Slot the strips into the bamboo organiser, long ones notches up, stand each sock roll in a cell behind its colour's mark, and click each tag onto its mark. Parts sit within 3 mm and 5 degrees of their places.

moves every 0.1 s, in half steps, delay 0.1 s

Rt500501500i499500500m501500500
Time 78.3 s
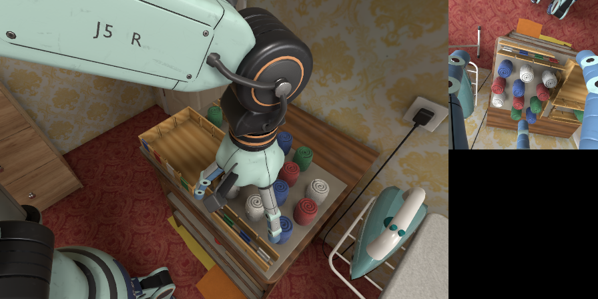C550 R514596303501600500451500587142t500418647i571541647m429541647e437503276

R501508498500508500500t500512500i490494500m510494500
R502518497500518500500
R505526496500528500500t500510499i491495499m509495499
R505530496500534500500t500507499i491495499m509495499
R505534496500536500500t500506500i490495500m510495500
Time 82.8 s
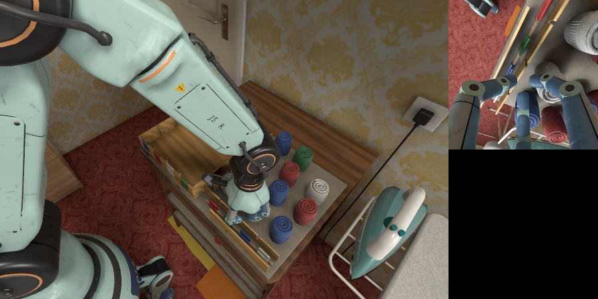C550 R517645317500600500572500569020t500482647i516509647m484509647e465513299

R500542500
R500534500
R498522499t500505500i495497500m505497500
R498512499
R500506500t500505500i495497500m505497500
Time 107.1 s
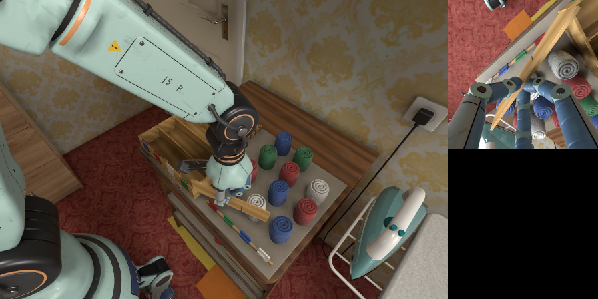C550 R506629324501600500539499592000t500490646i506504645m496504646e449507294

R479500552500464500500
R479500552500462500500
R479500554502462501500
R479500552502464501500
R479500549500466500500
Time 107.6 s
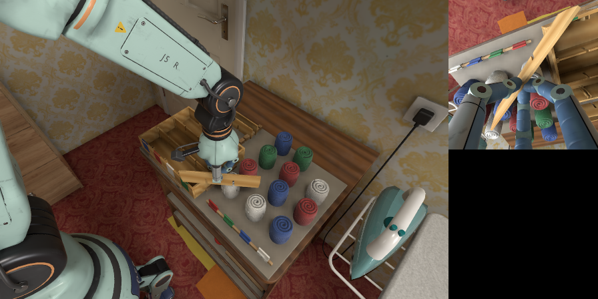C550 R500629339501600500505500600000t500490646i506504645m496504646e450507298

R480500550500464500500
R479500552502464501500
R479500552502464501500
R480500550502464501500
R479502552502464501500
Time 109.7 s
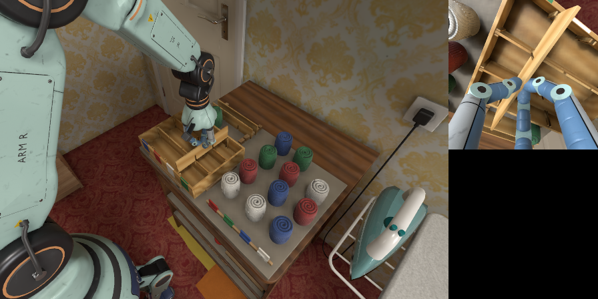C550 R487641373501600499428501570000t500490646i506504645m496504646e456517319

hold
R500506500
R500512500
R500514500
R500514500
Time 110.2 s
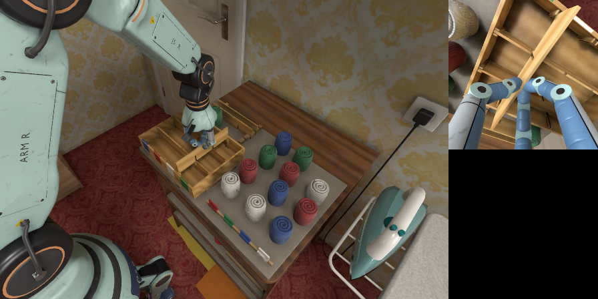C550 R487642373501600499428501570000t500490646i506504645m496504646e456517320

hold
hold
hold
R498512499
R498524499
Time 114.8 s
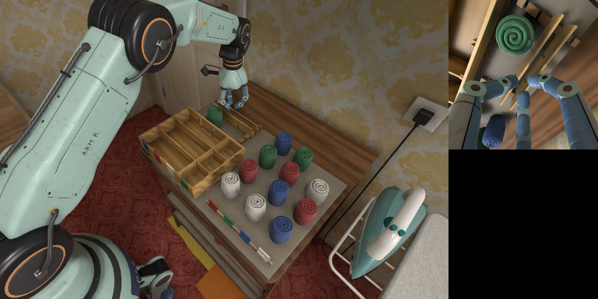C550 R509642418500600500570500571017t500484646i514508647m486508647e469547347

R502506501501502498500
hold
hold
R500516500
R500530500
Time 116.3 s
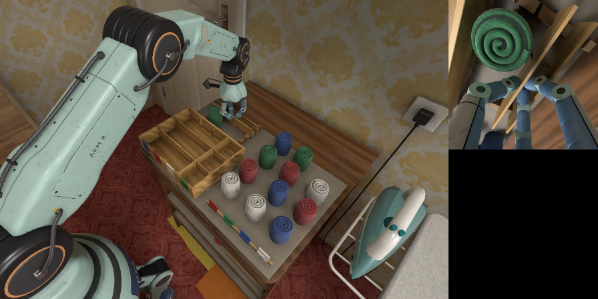C550 R509655419501600500571499570005t500487647i508505647m493505648e471554350

R500498500t500518492i481489487m518489486
R500482500t500526485i472484476m527484475
R500460500t500526483i471483474m529483473
R498436499500502500500
R494418495500506500500
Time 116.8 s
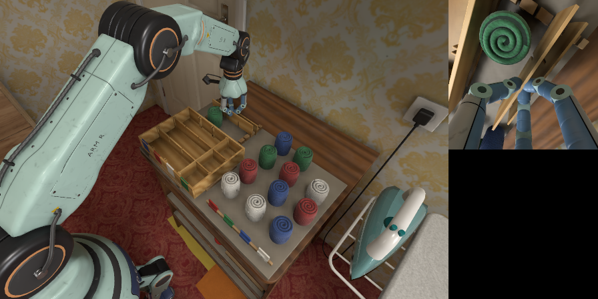C550 R509649419501600500572499570000t500490646i505504645m495504646e470552349

R485420486500518500500
R477430478500528500500
R475452474499534502500
R475470474499536502500
R473482472500538500500
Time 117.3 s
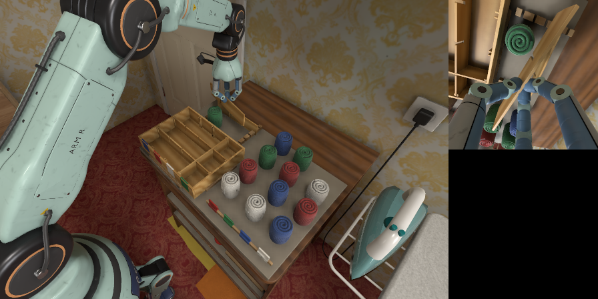C550 R504631414501600501586499552000t500490646i505504645m495504646e466539342

R471490471500536500500
R473494470499536502500
R473496472499536502500
R473498472500536500500
R473500472500536500500
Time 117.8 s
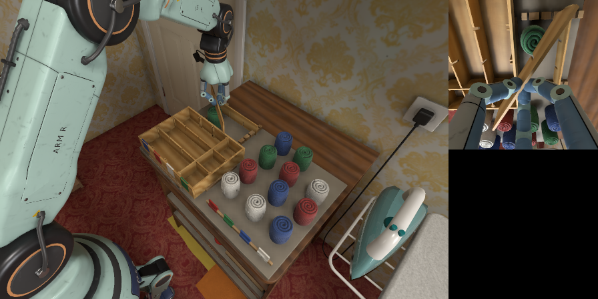C550 R497629406500600501598499519000t500490646i505504645m495504646e461530336

R471500471499536502500
R473500472499536502500
R473500472500536500500
R473500472500536500500
R471500471499536502500
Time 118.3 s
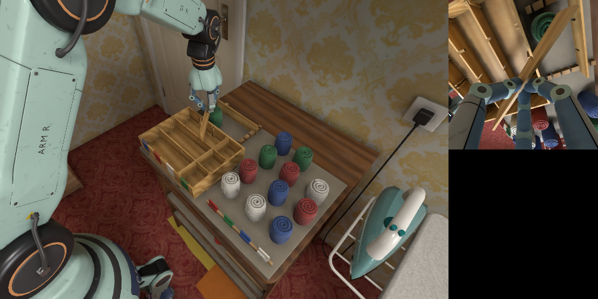C550 R489629398501600501599500484000t500490646i505504645m495504646e457523330

R473500472500536500500
R473502472500536500500
R473504472499536502500
R473506472499536502500
R473512472500536500500
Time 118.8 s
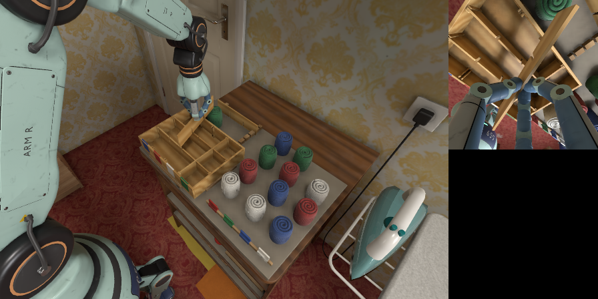C550 R481630390500600501587500451000t500490646i505504645m495504646e453518324

R473522472500534500500
R475532474500532500500
R483536482500522500500
R493534492500510500500
R497522498
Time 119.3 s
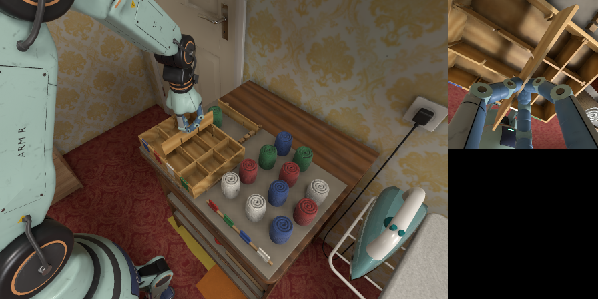C550 R475637384501600501571501430000t500490646i505504645m495504646e452517322

hold
R500500500500500500500
hold
hold
R500504500502502501500
R498508499
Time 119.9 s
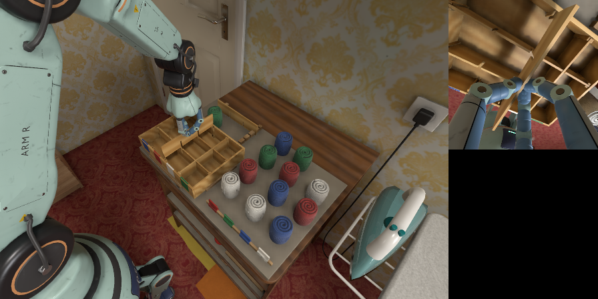C550 R475639384500600501570500429000t500490646i505504645m495504646e452517324

R498508499502500501500
R500502500
hold
hold
R500506500
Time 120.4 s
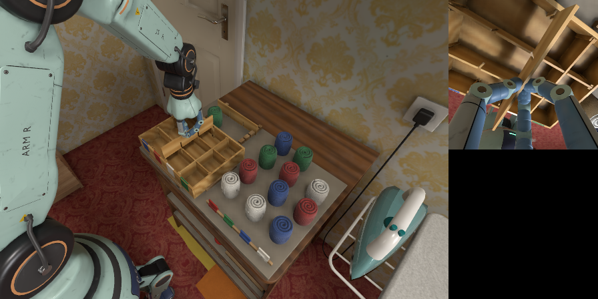C550 R475640384500600502570502428000t500490646i505504645m495504646e452518324

R500514500
R500516500
R500514500
hold
hold
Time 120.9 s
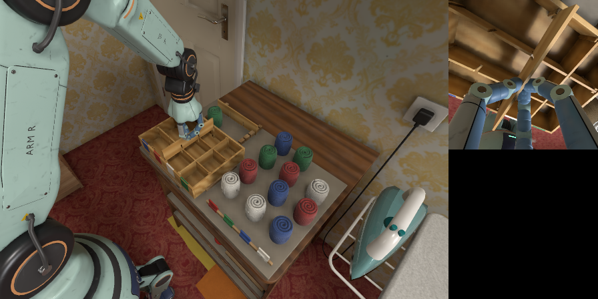C550 R475644384500600502570502428000t500490646i505504645m495504646e453519325

hold
R500512500
R500524500
R500530500
R500530500
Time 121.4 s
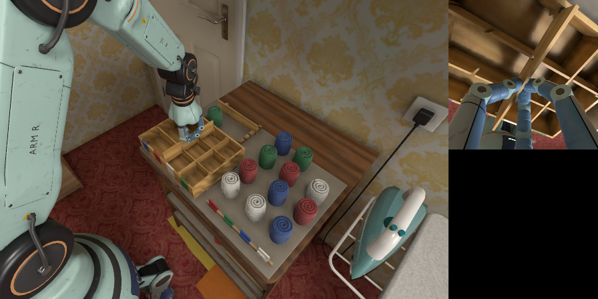C550 R475647384500600502570502428000t500490646i505504645m495504646e454520327

R500528500
R500526500t500519489i478486482m522486482
R500516500t500507497i492495495m508495495
Rt500499500i501500500m499500500
Rt500497500i503501500m498501500
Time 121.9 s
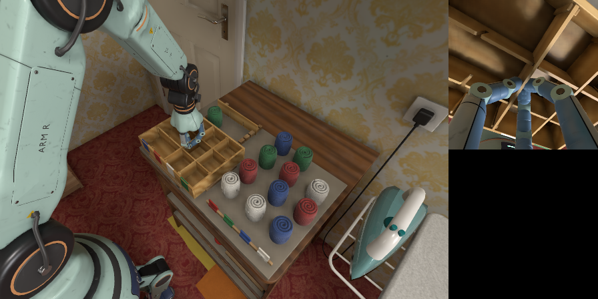C550 R475653384500600502570502428001t500489646i506505646m495505646e456523331

Rt500496499i504502499m496502499
Rt500494499i505502500m493503500
Rt500495500i506502501m492503500
Rt500499501m495502501
hold
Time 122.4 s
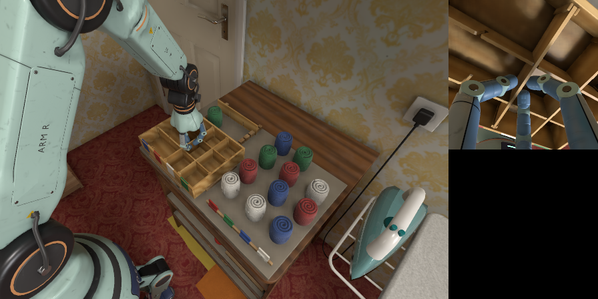C550 R475653384500600502570502428016t500482646i512507646m487508646e456523331

hold
hold
hold
R502482501
R503462502500496500500t500498500i502501500m499500500
R512448511501486498500
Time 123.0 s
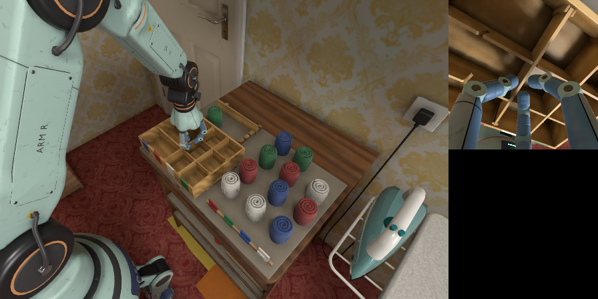C550 R475650384500600502570502429017t500484647i514508646m486509647e455523330

R522442521500476500500
R530452530500468500500
R531472533500464500500
R531486533500464500500
R532490534500462500500
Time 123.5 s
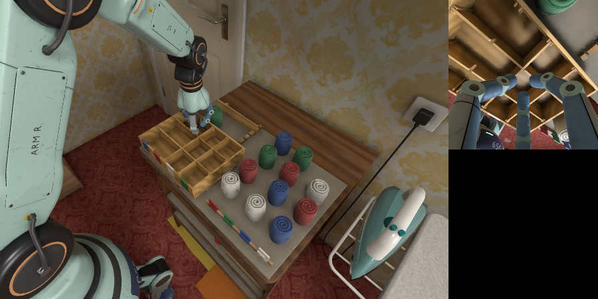C550 R481639390500600502585502447020t500482647i516509646m485509647e455521327

R531494533500464497500
R532498531500464497500
R532500531500464500500
R532500531500464500500
R532502531501464498500
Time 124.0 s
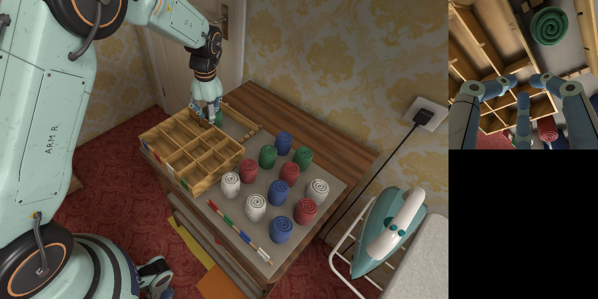C550 R491638400500600501599501483020t500482647i516509646m485509647e459526333

R531502533501464498500
R531500533501464498500
R531500533500464500500
R532500531500464500500
R532500531501462498500
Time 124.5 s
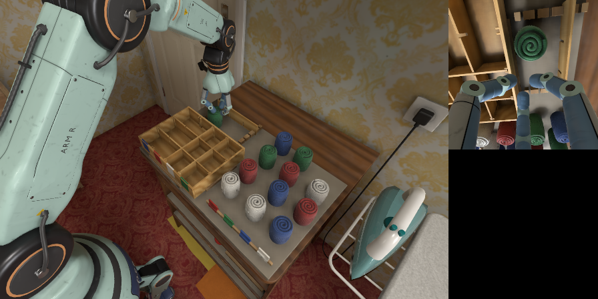C550 R499638409500600501598500518020t500482647i516509646m485509647e463534339

R531502533501464498500
R531502533500464500500
R532504531500464500500
R532506531501464498500
R531510533501464498500
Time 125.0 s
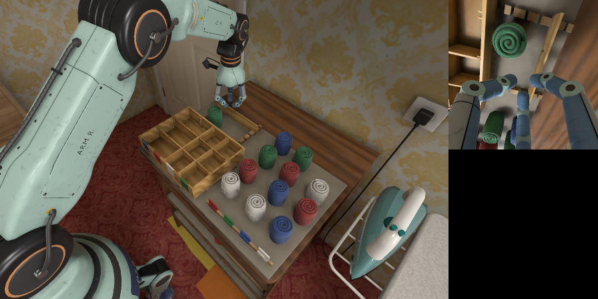C550 R508638417500600501586500551020t500482647i516509646m485509647e468544345

R529516531498466499500
R523524522498474499500
R515528514501484498500
R506516505
R502504501
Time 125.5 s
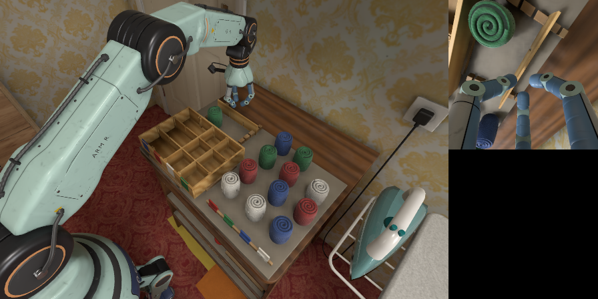C550 R514644423500600500571499570020t500482647i516509646m485509647e472556351

R500500500500500500500
hold
hold
R498516499
R498532499
R500540500
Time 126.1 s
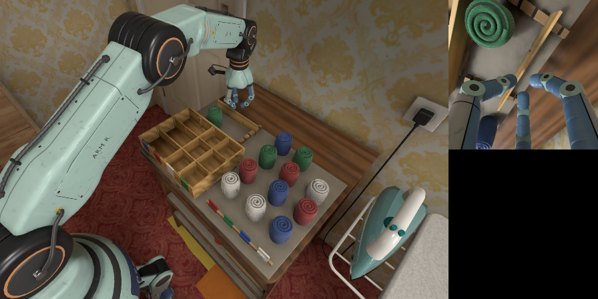C550 R514646423500600501571499570020t500482647i516509646m485509647e472556351

R502538501
R500532500
R500522500t500505500i496498500m504498500
R500512500
R500506500t500505500i496498500m504497500
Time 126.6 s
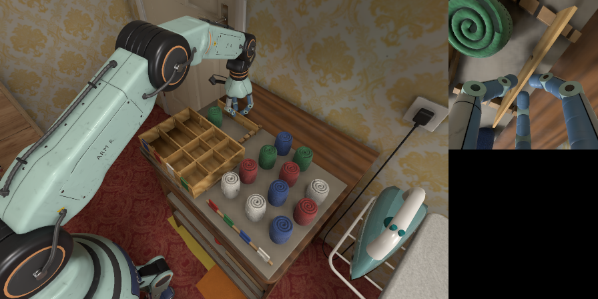C550 R514654423500600501571499570016t500484647i514508647m486508647e473561353

Rt500505500i496498500m504497500
Rt500505500i496498500m504497500
Rt500501500i496498500m505497500
Ri500499499m506497499
R500498500t500502499i499499499m504497499
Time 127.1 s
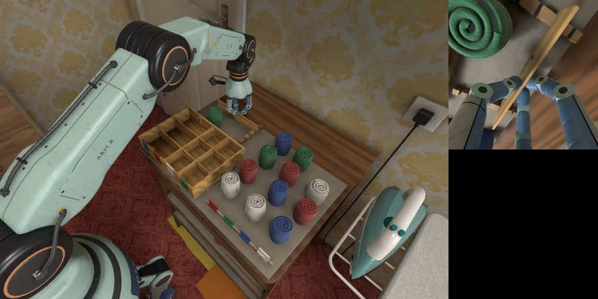C550 R514655423501600501571499570006t500488648i509506647m491506648e473561353

R500482500t500513494i488492492m512492491
R498460499t500522487i476486483m522486481
R494434498500504500500t500528482i471482475m529482472
R489418494500512500500m527482474
R477420488500522500500t500526483i473483476m527482474
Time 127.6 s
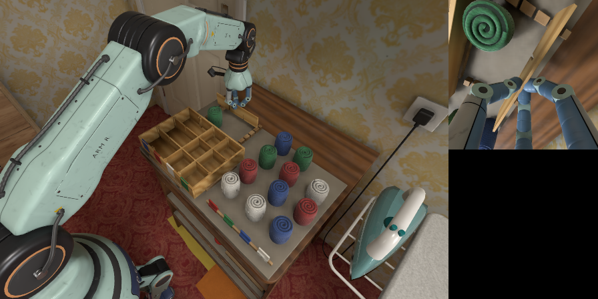C550 R513644423501600501573499568000t500491646i506504645m496505645e472556351

R466430482500530500500
R458448479499534502500
R458470479499534502500
R461484479499534502500
R461490479500536500500
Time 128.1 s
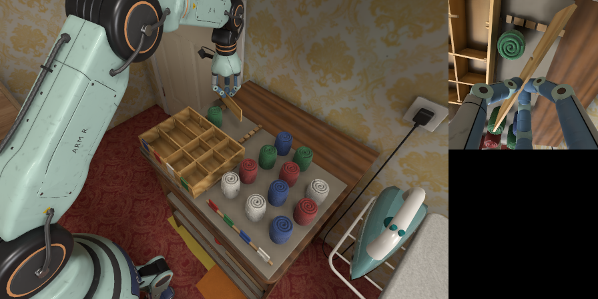C550 R503630418501600501590499544000t500491646i506505645m496505645e465541344

R460494480500536500500
R458498479500536500500
R460500477499536502500
R460500477499536502500
R460498480500536500500
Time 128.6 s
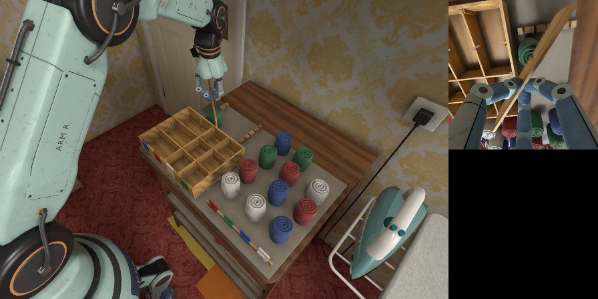C550 R492629412501600501599499510000t500491646i506505645m496505645e460532339

R458498479500536500500
R458500479499536502500
R460500477499536502500
R460500477500536500500
R458500479500536500500
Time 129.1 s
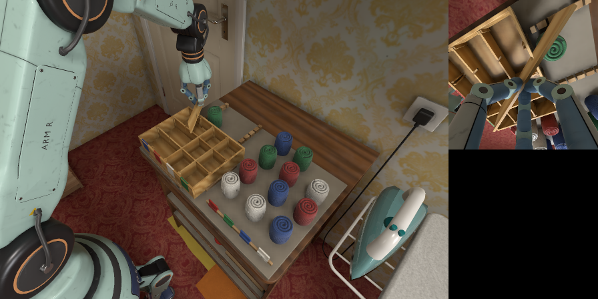C550 R481629406501600501597499476000t500491646i506505645m496505645e454525334

R460500480500534500500
R461504479500534500500
R461508479499536502500
R458512479499536502500
R460522480500534500500
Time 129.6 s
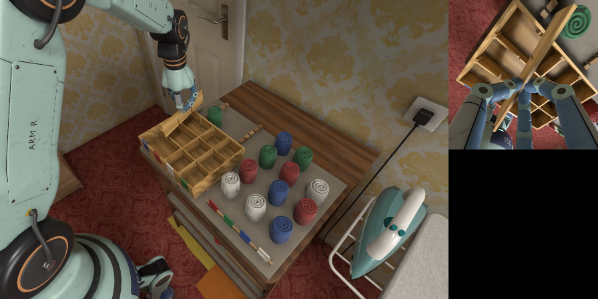C550 R470630400501600501583500444000t500491646i506505645m496505645e450520330

R464534481500532500500
R477536488499522502500
R489534494499510502500
R497520498
hold
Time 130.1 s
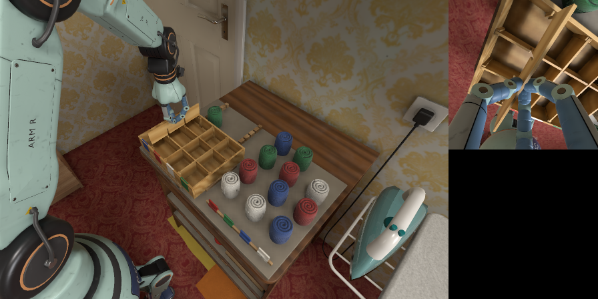C550 R463639397500600500570500429000t500491646i506505645m496505645e448520331

R500500500
hold
R500502500503502500500
R500506500506504499500
R500508497507504500500
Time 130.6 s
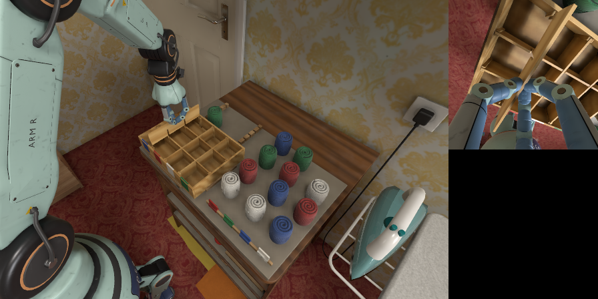C550 R463639397501600502569501428000t500491646i506505645m496505645e448520331

R501506498
R500502500503500500500
hold
hold
R500508500
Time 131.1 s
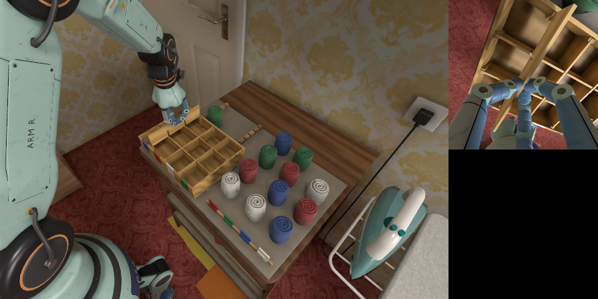C550 R463640397501600505569503427000t500491646i506505645m496505645e448520330

R500514500
R500516500
R500514500
hold
hold
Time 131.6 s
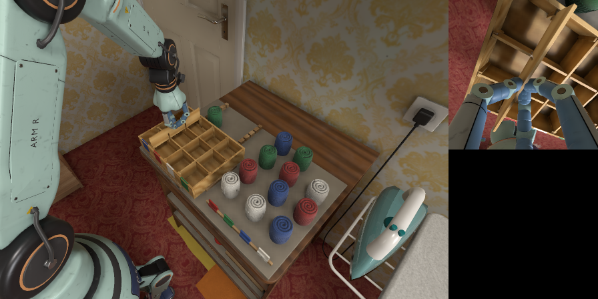C550 R463644397501600505569503427000t500491646i506505645m496505645e449521332

hold
R500512500
R500524500
R500530500
R500530500
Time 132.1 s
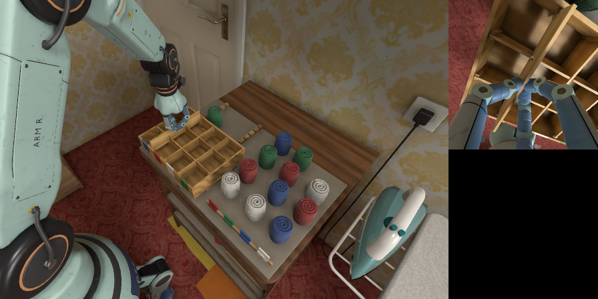C550 R463647397501600505569503427000t500491646i506505645m496505645e449522333

R498528499
R500524500t500520488i479487483m522486482
R500516500t500507496i492495495m508495495
Rt500499500i501500500m499500500
Rt500497500i503501500m497501500
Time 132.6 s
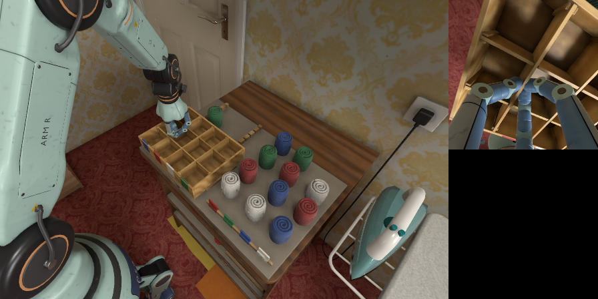C550 R463653397501600505569503427001t500490647i506505645m495505646e450526337

Rt500496500i504502500m496502500
Rt500495499i505502500m493503500
Ri505502501m493502500
Rt500498500m495501501
hold
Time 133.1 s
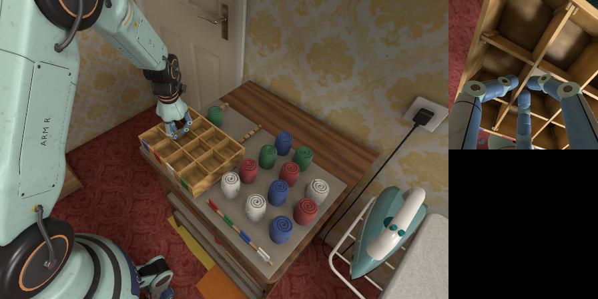C550 R463653397501600505569503427014t500484646i512507645m488508646e450526337

hold
R503480500i501500501
R508460499t500494500i506503501m494503500
R528444496t500482500i516509500m484509500
R554436495t500479500i519511500m481511500
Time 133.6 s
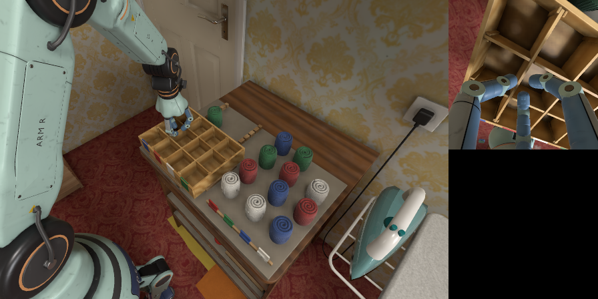C550 R464648396501600505569503427023t500480647i516510647m483510647e450524334

R579450491499502502500m486508500
R596470489
R603486489497500500500
R607496490
R606500489498500499500
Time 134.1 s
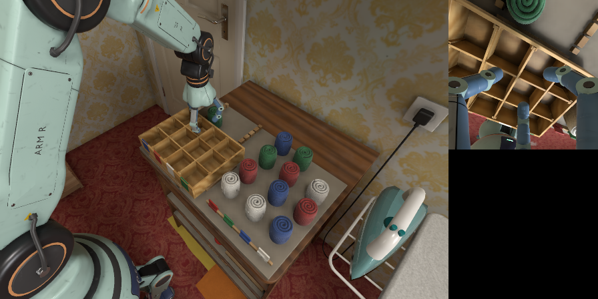C550 R488638394500600504568503427062t500461647i534520647m467519647e456522328

R606500489498500499500
R607500487
R606502489498500499500
R606502489
R606500489497500498500
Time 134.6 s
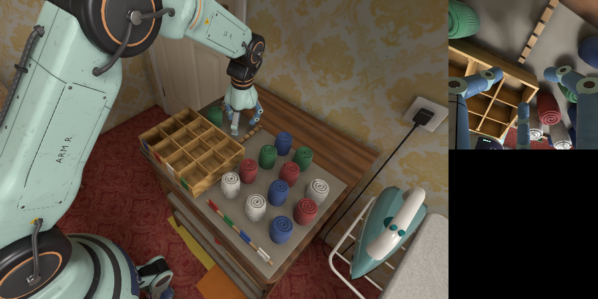C550 R518638390499600503568502427062t500461647i534520647m467519647e470530330

R606500489
R603504489
R594510490
R587516490
R559522494
